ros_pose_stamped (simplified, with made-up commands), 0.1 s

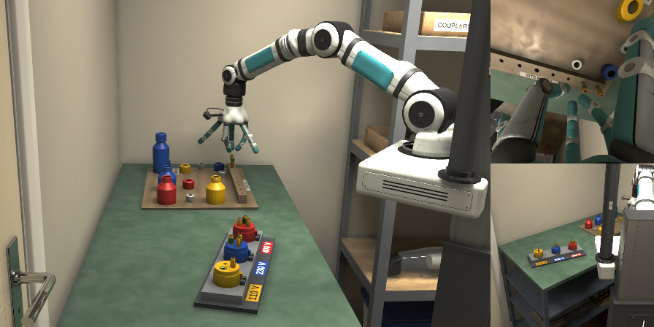R 750 -122 120, 0 0 -100, 6 -100 0, 21, tips 0 -18 146, 111 -36 131, 11 15 146, -11 15 146, -113 -36 129. Base. Camera -265 1391 581, 51 -81 -27, -84 -55 4
pose: {position: {x: 0.7499, y: -0.1223, z: 0.1196}, orientation: {x: 1.000, y: 0.028, z: -0.001, w: 0.000}}
gripper: {position: 0.0211}
thumb: {thumb_x: 0.0000, thumb_y: -0.0185, thumb_z: 0.1461}
index: {index_x: 0.1110, index_y: -0.0359, index_z: 0.1310}
middle: {middle_x: 0.0109, middle_y: 0.0152, middle_z: 0.1462}
ring: {ring_x: -0.0108, ring_y: 0.0151, ring_z: 0.1464}
little: {little_x: -0.1130, little_y: -0.0364, little_z: 0.1289}
base: {forward: 0.0000, left: 0.0000, turn_left: 0.000}

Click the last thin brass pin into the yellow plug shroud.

pose: {position: {x: 0.7783, y: -0.1604, z: 0.1104}, orientation: {x: 1.000, y: 0.011, z: 0.003, w: 0.002}}
gripper: {position: 0.0210}
thumb: {thumb_x: 0.0000, thumb_y: -0.0182, thumb_z: 0.1459}
index: {index_x: 0.1129, index_y: -0.0364, index_z: 0.1291}
middle: {middle_x: 0.0104, middle_y: 0.0144, middle_z: 0.1462}
ring: {ring_x: -0.0104, ring_y: 0.0145, ring_z: 0.1468}
little: {little_x: -0.1131, little_y: -0.0364, little_z: 0.1288}
